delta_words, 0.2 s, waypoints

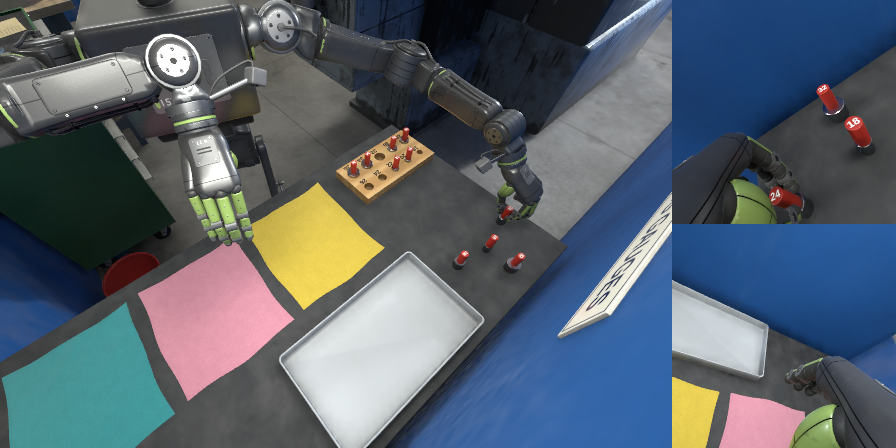R -171 432 327, 0 100 0, 34 0 -94, 96, tips 15 -12 123, 21 106 124, 4 106 125, -13 107 122, -28 104 102. L 424 660 477, 0 100 -1, -71 0 71, 9, tips 16 -34 124, 24 -57 125, 7 -59 125, -10 -41 63, -21 -39 57. Base. Camera 705, -1 83 56, 100 1 0

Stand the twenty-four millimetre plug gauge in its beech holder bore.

R right 0 L right 0 close 9t501486495i499507498m499508497r500500498l501500498 B500500500
